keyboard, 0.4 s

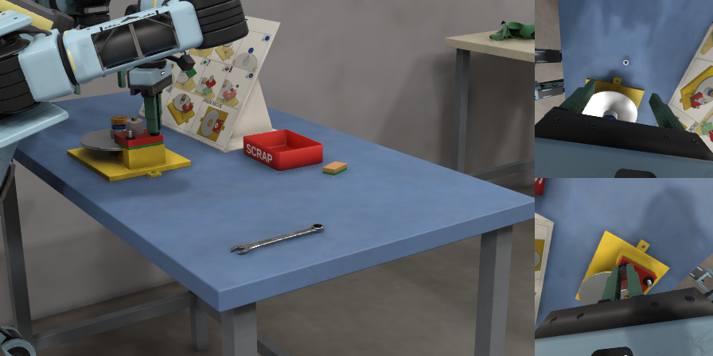R -236 442 1718, 0 100 1, -25 1 -97, 12. L -378 399 1913, 0 100 1, 84 -1 54, 95. Base. Camera 533, -1 31 95, 100 2 0

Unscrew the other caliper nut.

R> q48 x12
